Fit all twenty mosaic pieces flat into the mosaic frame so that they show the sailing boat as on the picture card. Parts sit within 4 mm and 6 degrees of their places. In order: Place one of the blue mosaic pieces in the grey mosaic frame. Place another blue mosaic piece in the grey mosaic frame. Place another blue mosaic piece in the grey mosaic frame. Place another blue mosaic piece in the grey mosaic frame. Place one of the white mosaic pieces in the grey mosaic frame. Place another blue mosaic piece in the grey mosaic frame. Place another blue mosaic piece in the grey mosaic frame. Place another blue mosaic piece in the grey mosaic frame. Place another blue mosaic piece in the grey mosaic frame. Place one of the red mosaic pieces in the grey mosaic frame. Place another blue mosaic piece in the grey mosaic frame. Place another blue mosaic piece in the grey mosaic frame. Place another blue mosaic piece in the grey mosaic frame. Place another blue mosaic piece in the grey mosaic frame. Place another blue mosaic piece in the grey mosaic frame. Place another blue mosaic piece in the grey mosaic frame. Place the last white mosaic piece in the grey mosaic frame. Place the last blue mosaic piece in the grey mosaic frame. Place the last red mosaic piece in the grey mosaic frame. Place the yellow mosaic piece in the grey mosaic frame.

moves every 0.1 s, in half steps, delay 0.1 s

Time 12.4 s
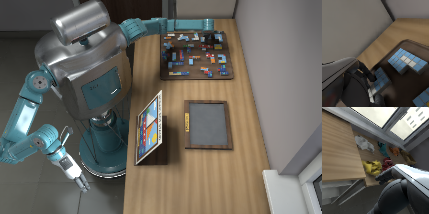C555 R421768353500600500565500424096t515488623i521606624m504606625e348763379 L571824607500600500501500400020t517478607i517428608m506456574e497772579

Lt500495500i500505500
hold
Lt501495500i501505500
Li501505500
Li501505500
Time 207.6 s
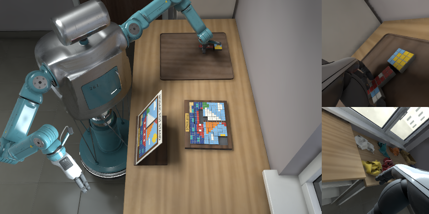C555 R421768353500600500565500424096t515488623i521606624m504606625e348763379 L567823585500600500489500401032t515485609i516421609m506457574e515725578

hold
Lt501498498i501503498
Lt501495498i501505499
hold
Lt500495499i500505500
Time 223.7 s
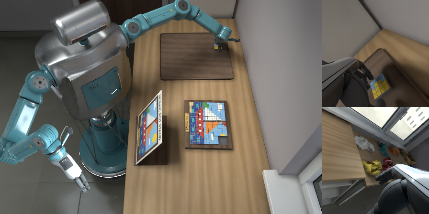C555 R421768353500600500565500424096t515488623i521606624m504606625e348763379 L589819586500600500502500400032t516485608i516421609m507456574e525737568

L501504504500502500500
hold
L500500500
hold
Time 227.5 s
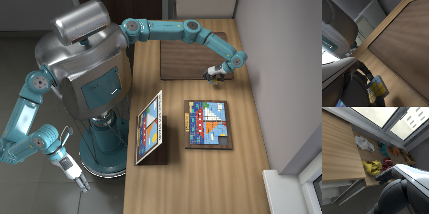C555 R421768353500600500565500424096t515488623i521606624m504606625e348763379 L571811503500600501600500500026t516481607i517426607m507455564e538748534

L493502367498432500500
L495500368498432500500
L499500367498432500500
L503500367498432500500
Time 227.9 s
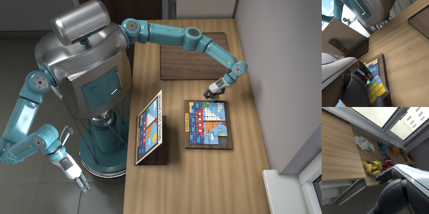C555 R421768353500600500565500424096t515488623i521606624m504606625e348763379 L569812475500600501588500548026t516481607i517426607m507455564e538751524

L506500366498432500500
L508500366498432498500
L512502367498434498500
L516508368498434498500
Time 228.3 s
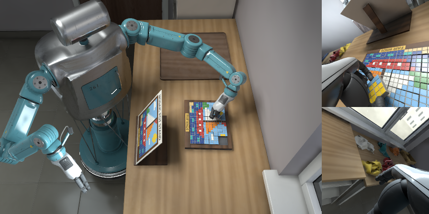C555 R421768353500600500565500424096t515488623i521606624m504606625e348763379 L571812448499600501555500583026t516481607i517426607m507455564e537752512

L516514374498434498500t502489497m500500499
L517518387498436498500
L516520411497448495500
L511516441497464495500
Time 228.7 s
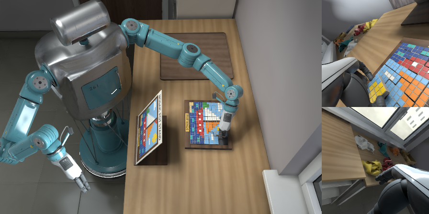C555 R421768353500600500565500424096t515488623i521606624m504606625e348763379 L574815424499600501515500599025t518481607i517426607m507455563e533754498

L509512469498478498500
L507506487
L503502497
hold
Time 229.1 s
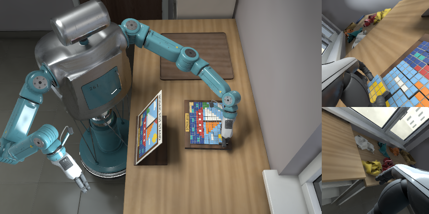C555 R421768353500600500565500424096t515488623i521606624m504606625e348763379 L575817420499600500505500600025t518481607i517426607m507455563e532754495

hold
L500500500500500498500
hold
L502500500500502498500
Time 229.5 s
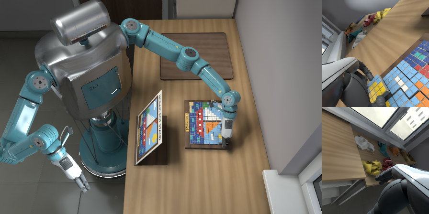C555 R421768353500600500565500424096t515488623i521606624m504606625e348763379 L575817420500600500505500600025t518481607i517426607m507455563e532754495

L506502501501502496500
L506502501501502494500
L502502500
L500504500
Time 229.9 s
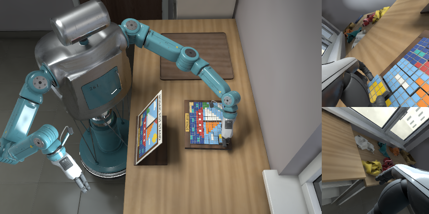C555 R421768353500600500565500424096t515488623i521606624m504606625e348763379 L576817420503600501506499600025t518481607i517426607m507455563e532754495

L500506500
L500508500
L500508500
L500508502
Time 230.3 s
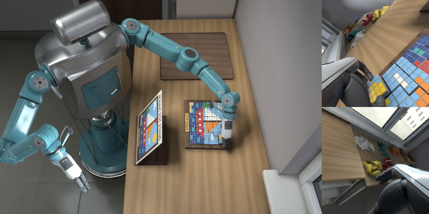C555 R421768353500600500565500424096t515488623i521606624m504606625e348763379 L576819420503600501506499600025t518481607i517426607m507455563e532755494

L498508502
L498506502
L498502502
hold
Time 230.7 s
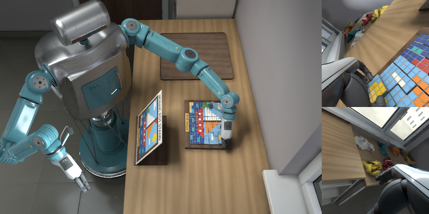C555 R421768353500600500565500424096t515488623i521606624m504606625e348763379 L575820421503600501506499600025t518481607i517426607m507455563e532755495

hold
hold
L500502500t500495499i501505499
Lt500501500i500501500
Li500499500
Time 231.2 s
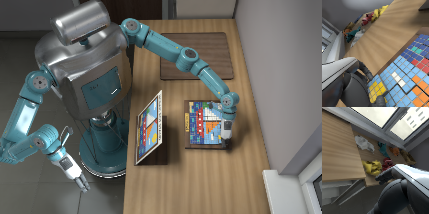C555 R421768353500600500565500424096t515488623i521606624m504606625e348763379 L575820421503600501506499600026t518481607i517425608m507455563e532755495

L500500500t500502501i500498500
Lt499502501i500498500
Lt499503502i499498500
Lt499503502
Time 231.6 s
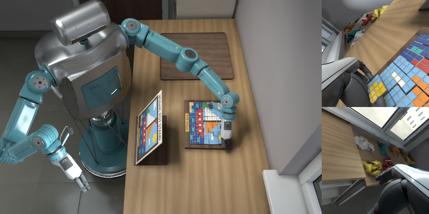C555 R421768353500600500565500424096t515488623i521606624m504606625e348763379 L575820421503600501506499600029t517483607i517423608m507455563e532755495

Lt500503502i500499500
hold
Lt500503501
hold
L500502502
L500494502t501503501
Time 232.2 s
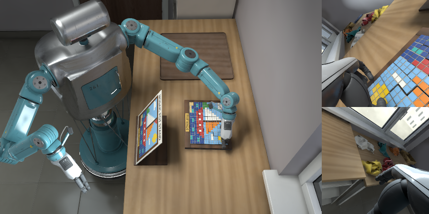C555 R421768353500600500565500424096t515488623i521606624m504606625e348763379 L575819420503600501506499600031t517484609i516422608m507455563e532755495

L502482502
L502462500t500500499m500501502
L500442500m500501506
L500428500t498498499m500502507
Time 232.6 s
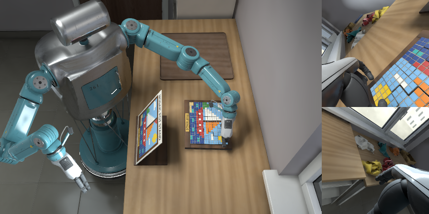C555 R421768353500600500565500424096t515488623i521606624m504606625e348763379 L575814421503600501506499600033t517486609i516422608m507456564e534752498

L498426500m500501507
L500436500i499499500m500500506
L500452500e506470508
L500470500
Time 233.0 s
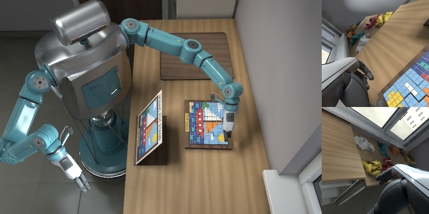C555 R421768353500600500565500424096t515488623i521606624m504606625e348763379 L575800421504600501506499600031t516485608i516421608m507457572e536745501

hold
hold
hold
hold
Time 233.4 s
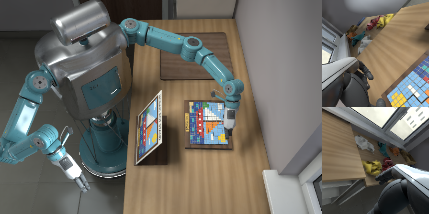C555 R421768353500600500565500424096t515488623i521606624m504606625e348763379 L575797421503600501506499600031t516485608i516421608m507457574e536744502

hold
hold
hold
hold
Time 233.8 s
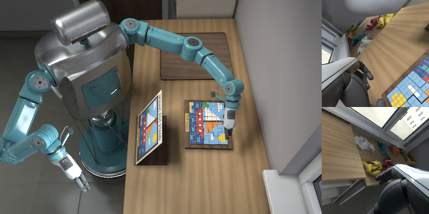C555 R421768353500600500565500424096t515488623i521606624m504606625e348763379 L575797421503600501506499600031t516485608i516421608m507457574e536744501

hold
hold
hold
hold
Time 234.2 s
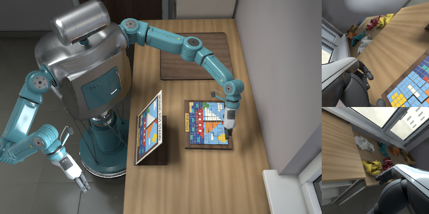C555 R421768353500600500565500424096t515488623i521606624m504606625e348763379 L575797421503600501506499600031t516485608i516421608m507457574e536744501

done
